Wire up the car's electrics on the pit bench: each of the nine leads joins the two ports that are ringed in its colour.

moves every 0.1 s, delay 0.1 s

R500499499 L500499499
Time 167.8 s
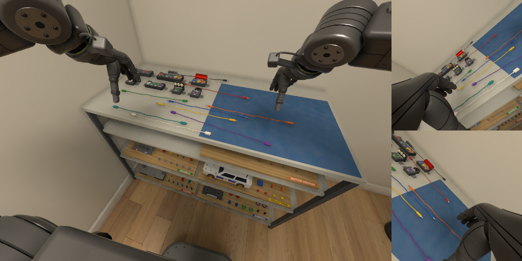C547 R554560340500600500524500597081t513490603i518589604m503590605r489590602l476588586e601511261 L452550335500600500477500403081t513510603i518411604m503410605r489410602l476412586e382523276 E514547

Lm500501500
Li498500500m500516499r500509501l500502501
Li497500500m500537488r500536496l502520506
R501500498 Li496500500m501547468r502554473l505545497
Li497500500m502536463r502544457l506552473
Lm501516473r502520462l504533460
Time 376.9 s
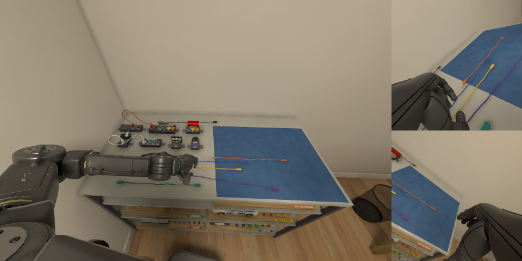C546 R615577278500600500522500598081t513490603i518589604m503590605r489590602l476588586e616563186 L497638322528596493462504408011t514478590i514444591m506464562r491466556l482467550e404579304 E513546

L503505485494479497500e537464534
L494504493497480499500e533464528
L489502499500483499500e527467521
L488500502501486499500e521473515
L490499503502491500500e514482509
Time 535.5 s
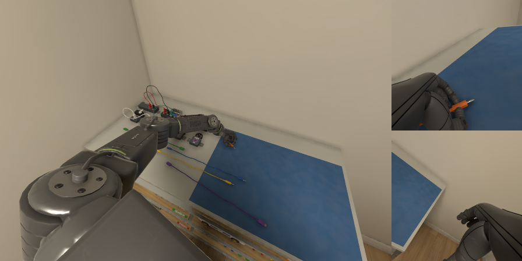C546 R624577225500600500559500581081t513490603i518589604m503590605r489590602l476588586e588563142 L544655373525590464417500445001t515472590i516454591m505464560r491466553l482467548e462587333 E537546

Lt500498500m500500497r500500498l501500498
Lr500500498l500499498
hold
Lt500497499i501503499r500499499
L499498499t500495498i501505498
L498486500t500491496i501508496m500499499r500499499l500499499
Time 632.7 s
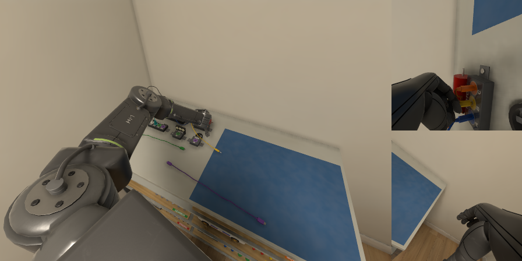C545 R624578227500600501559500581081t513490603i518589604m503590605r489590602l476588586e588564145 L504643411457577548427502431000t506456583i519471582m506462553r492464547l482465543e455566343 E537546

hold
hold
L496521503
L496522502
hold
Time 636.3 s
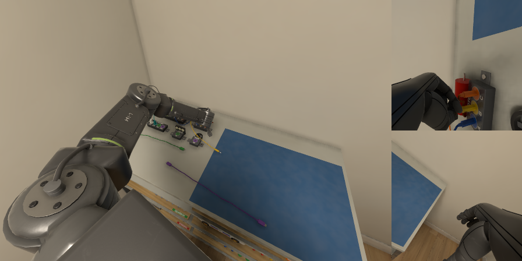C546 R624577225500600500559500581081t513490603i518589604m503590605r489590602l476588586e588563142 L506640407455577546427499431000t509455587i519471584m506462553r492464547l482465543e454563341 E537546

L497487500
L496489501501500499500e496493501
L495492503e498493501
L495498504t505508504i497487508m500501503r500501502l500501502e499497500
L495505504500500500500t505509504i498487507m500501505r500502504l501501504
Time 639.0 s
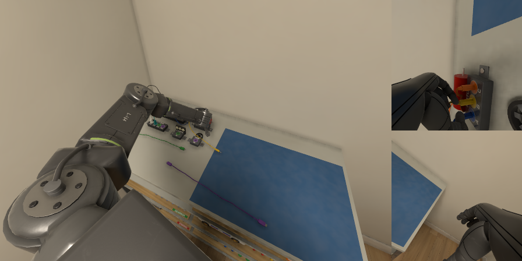C546 R624577226500600500559500581081t513490603i518589604m503590605r489590602l476588586e589563142 L504642407456577546427499432010t515480592i516452589m506465561r492466554l482467548e453564341 E537546

Li496478504m500499501r500500501
Li496477503
Li496476503
Li495475503
Li495475503
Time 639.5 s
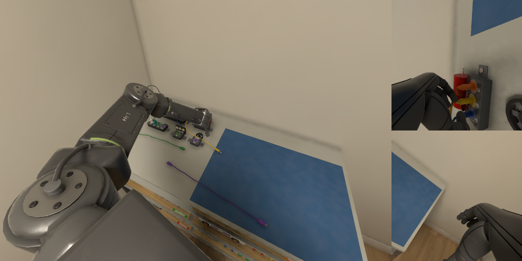C546 R624577226500600500559500581081t513490603i518589604m503590605r489590602l476588586e589563142 L504642407456577546427499432010t515478591i516448589m506464562r492466556l482467550e453564341 E537546

Li495475503
hold
Li495475504
Li494474504
hold
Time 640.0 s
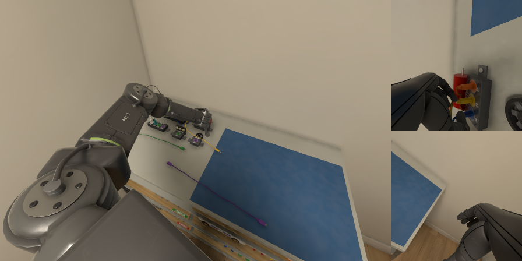C546 R624577226500600500559500581081t513490603i518589604m503590605r489590602l476588586e589563142 L504642407456577546427499432010t515478591i515447590m506464562r492466556l482467550e453564341 E537546

hold
Li494474503
L506493505t499501500i494472503
L509483502t499506500i494467501e501489501
L512470498e499481502
L516459491498500497500
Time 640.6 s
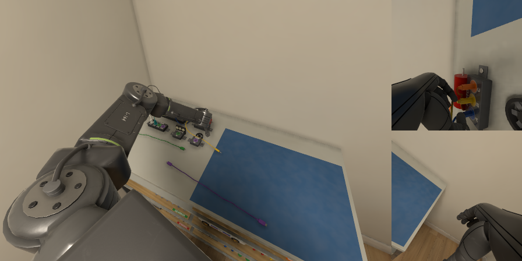C546 R624577226500600500559500581081t513490603i518589604m503590605r489590602l476588586e589563142 L504640406455577546427498431016t514482591i515445593m506464562r492466556l482467550e453562341 E537546

L520450485496500493500
L523449477493500488500i493472496
L501497495501500501500t501495500i493480496 B500500500
Li494493496
Li502518499
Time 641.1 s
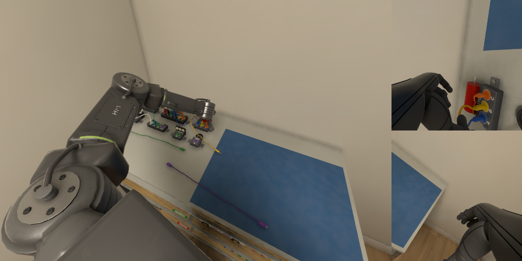C546 R624578225500600500559500580081t513490603i518589604m503590605r489590602l476588586e587564142 L505635403456579542428496431025t514481591i511422593m506464562r492466556l482467550e449559342 E537546

Lt500498500i503520499
Li502515499
hold
Lt500500499
Lt500500499
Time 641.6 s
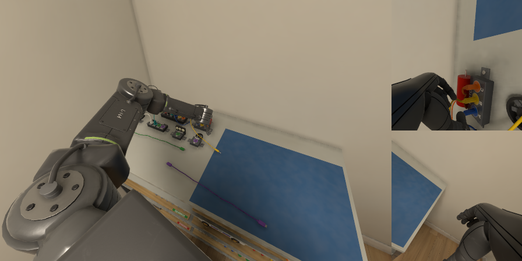C546 R624577225500600500559500581081t513490603i518589604m503590605r489590602l476588586e588563141 L504637403455578542428496431013t514478591i514442592m506464562r492466556l482467550e450560340 E537546

L502497499501500499500t500502500i501504500
L504495502502500499500t500497501i501505500
L506495505503500499500i500505500
L505500509504500499500t500496500i500505500
L503505510504501499500t500497500i500505500e512505501
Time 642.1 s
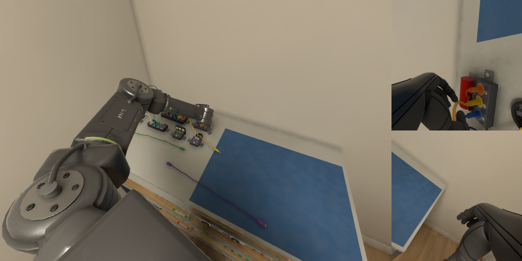C546 R624578225500600500559500581081t513490603i518589604m503590605r489590602l476588586e588563142 L506636405456577545428499431007t514475591i515449592m506464562r492466556l482467550e451561341 E537546

L502505507t500497500i501506500
Lt500497500i501506500
Lt500497499i501506499
Lt500497499
Lt500496500
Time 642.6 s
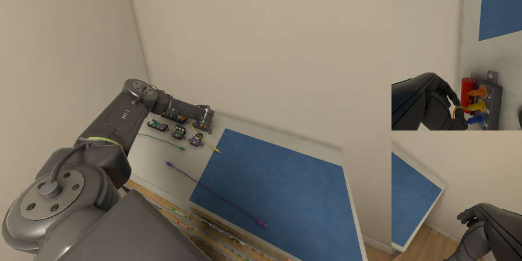C546 R624577225500600500559500581081t513490603i518589604m503590605r489590602l476588586e588563142 L506637407456577547427500432000t515471590i516456592m506464562r492466556l482467550e453561341 E537546

Lt500496500
L497498501t500496500i500501500
L495495503t500496500
L493496505t500495500
L493501505t500500499
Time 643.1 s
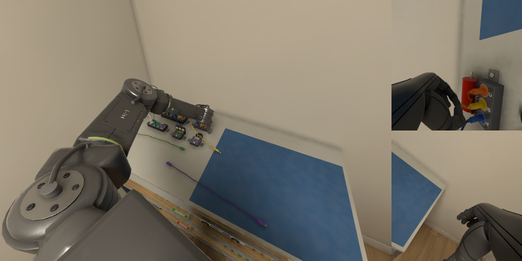C546 R624577225500600500559500581081t513490603i518589604m503590605r489590602l476588586e588563142 L505636408457577547427501432000t514467591i516457592m506464562r492466556l482467550e452560341 E537546

L494507504t501498498i501504498m500500499r500500499l500500499
L497511502m500500498r500500498l500500498
L498512501m500500497r500500497
L499512501t500497499l501500498
L498513500m500500498r500500498
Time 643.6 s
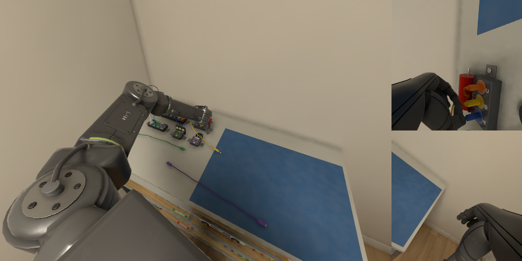C546 R624577225500600500559500581081t513490603i518589604m503590605r489590602l476588586e588563142 L504640409456577547427501432000t515467590i517458591m506464559r492466553l482467548e453563341 E537546

L498515500t501492496i501507496m500499498r500499498l500499498
L497517501t502488493i502510493m500500498r500500498l500500498
L496520501m500500497r500500498l500500498
L496521502r500500498l500499498
L497520502499500501500t502489495i502511495m500500497r500500498l500499498
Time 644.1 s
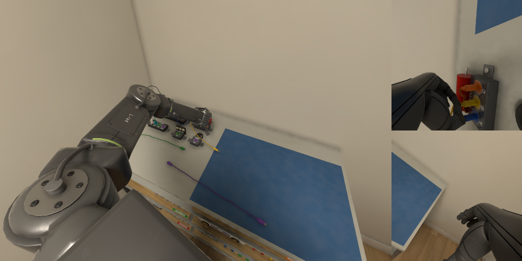C545 R624578226500600501559500581081t513490603i518589604m503590605r489590602l476588586e588564144 L504642412457577548427502431000t515466588i516457589m506463556r492466550l482466545e455566343 E537546

Lr500499498
Lm500499498l500499498
Lr500499499
Lr500499499
L498518501
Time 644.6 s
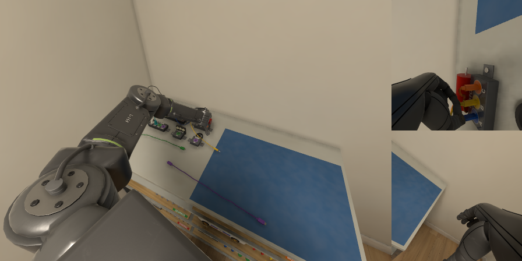C545 R624577227500600501559500581081t513490603i518589604m503590605r489590602l476588586e589563145 L504642412457577548427502431000t515466588i516457589m506462553r492465548l482465543e455566343 E537546

L499512499
L501507498r499499499
L501506498
hold
hold
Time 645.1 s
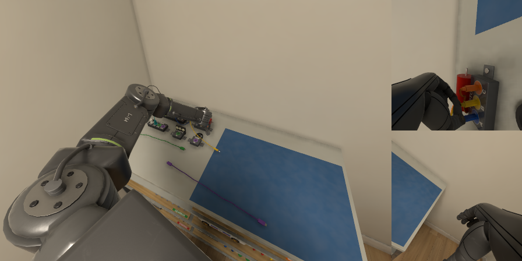C546 R624577226500600500559500581081t513490603i518589604m503590605r489590602l476588586e589563143 L505641410457577547427501431000t514466589i516458590m506462553r491464547l482465543e454564341 E537546

hold
hold
hold
L500505498t501492496i501507496m500500501r500500501l500500501
L500503498t501501499i500497499m500500503l500500503
L501501497t500509501i498488501m500502507r500502504l500501504
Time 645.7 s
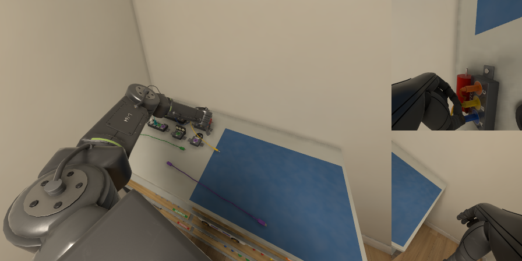C546 R624577226500600500559500581081t513490603i518589604m503590605r489590602l476588586e588563142 L505641410456577547427501431000t515466589i517458590m506463554r491464548l481465544e454564341 E537546

L501499496t500512502i498485502m500500506r500502507l501502504
L502496496t499509502i497485503m499500505
L504494497i497485503
L503493498i499493501m500500502r500500502l500500501e502494501
L502492497t500501499i500501500l500500501e501493501
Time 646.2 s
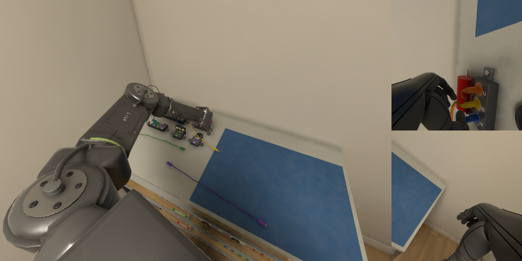C546 R624577226500600500559500581081t513490603i518589604m503590605r489590602l476588586e588563142 L505640408456577547427500431013t514477591i514440592m505463561r491466554l482467548e453563341 E537546

L500492496l500500501
L500493497l500500501
L501493497
L501493498i500501500l501500501
L501493498
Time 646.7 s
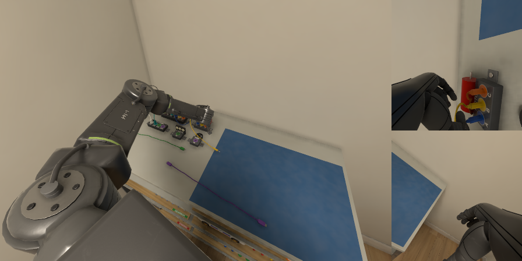C546 R624577225500600500559500581081t513490603i518589604m503590605r489590602l476588586e588563142 L506637407456577547427501431012t514478590i514443592m506463562r491466555l482467549e453561341 E537546

L501493498
L501493497
hold
hold
L499498499
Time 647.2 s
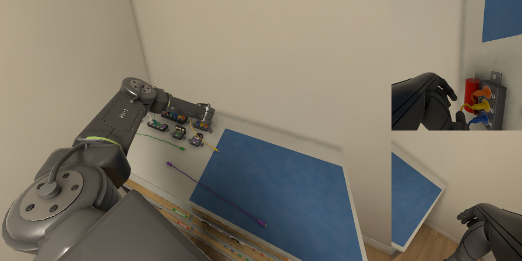C546 R624577225500600500559500581081t513490603i518589604m503590605r489590602l476588586e588563142 L507634406456577547427500431012t514478590i514444592m506463562r491466555l482467550e452560341 E537546

hold
hold
hold
L503487496t500504501i500496500
L507474491t499506501i499494500
L510466484497500497500
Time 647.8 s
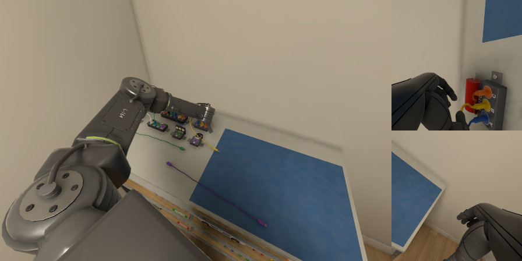C546 R624577225500600500559500581081t513490603i518589604m503590605r489590602l476588586e588563142 L507632406456577547427501431015t514479591i514442592m506463562r491466555l482467550e451558341 E537546

L509466479494499493500t500503500e487480500
L507476475489498488500e483484499
L505486473486498485500e480490498
L503494472484498484500e478496497
L503497472483498483500e478499497
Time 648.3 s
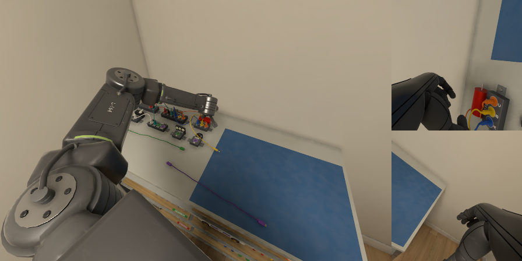C546 R624577225500600500559500581081t513490603i518589604m503590605r489590602l476588586e588563142 L512622395469589534429502430021t514484591i514438592m506463562r491466555l482467550e443552340 E537546

L503499472483498483500e479500496
L503499472483498482500e479501496
L503502472483498482500e480502495
L502505472483498482500
L502509472483498483500
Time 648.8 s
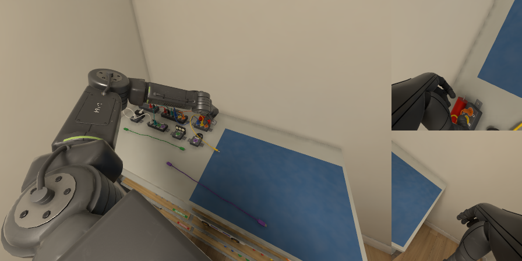C546 R624577225500600500559500581081t513490603i518589604m503590605r489590602l476588586e588563142 L514622384490599513431502427021t514484591i514438592m506463562r491466555l482467550e434553338 E537546

L502512473483498483500
L503515473483498483500
L503516473484498482500
L503517472484498482500
L502519472484498483500
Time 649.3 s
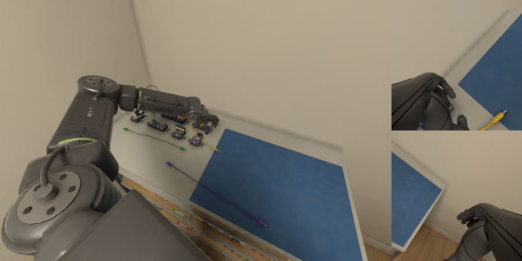C546 R624577226500600500559500581081t513490603i518589604m503590605r489590602l476588586e588563142 L517629370518597486434501425021t514484591i514438592m506463562r491466555l482467550e428557336 E537546

L502524475486499485500
L503530479488499487500
L503535485
L503536491496499496500
L501526495
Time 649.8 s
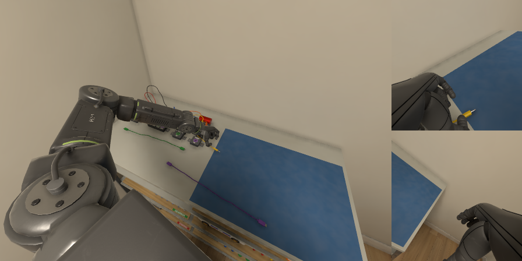C546 R624577226500600500559500581081t513490603i518589604m503590605r489590602l476588586e588563142 L519640362533590473435500424021t514484591i514438592m506463562r491466555l482467550e428564335 E537546

hold
hold
hold
R499499499
hold
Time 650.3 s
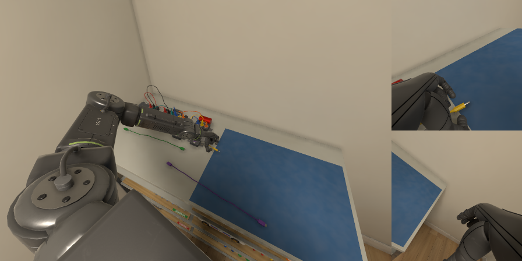C546 R624577226500600500559500581081t513490603i518589604m503590605r489590602l476588586e588563142 L519645361534590472436500423021t514484591i514438592m506463562r491466555l482467550e429566335 E537546

L502504503t500495500i500505500
L506512508
L508519512500499500500i500505500
L508523512i500503500e526507507
L506521509t500499500
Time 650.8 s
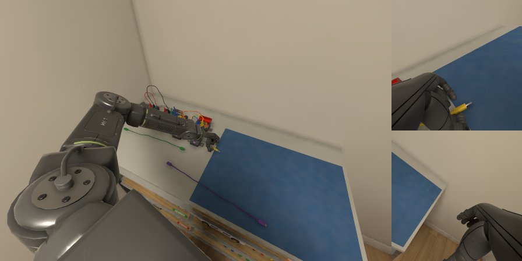C546 R624577226500600500559500581081t513490603i518589604m503590605r489590602l476588586e588563142 L522651365534590472436500423013t514479591i514443592m506463562r491466555l482467550e435568336 E537546

L503518505t500501499i500502499
L500513502t500496498i501506498m500500498r500500498l500500499
Lt500500499i500501500m500500501r501500500l500500501
Lt501499501i500498501m500500501
Lt500501501r500500501
